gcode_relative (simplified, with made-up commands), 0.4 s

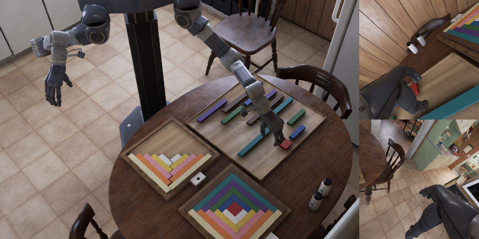R 332 -400 264, 0 0 -100, 88 -48 0, 96, tips 15 -12 123, 21 106 124, 4 106 125, -13 107 122, -28 104 102. L 640 443 71, 5 3 -100, -86 -51 -6, 56, tips 15 -11 124, 24 -82 125, 6 -83 125, -10 -40 66, -22 -39 59. Base. Camera 1575 -97 1434, -64 10 -76, 21 98 -5

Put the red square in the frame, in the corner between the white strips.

T1 G91 G1 X0.0 Y0.3 Z0.1
T2 G91 G1 X4.8 Y63.9 Z-7.0 A-1.5 B2.4 C-0.2 S56.4
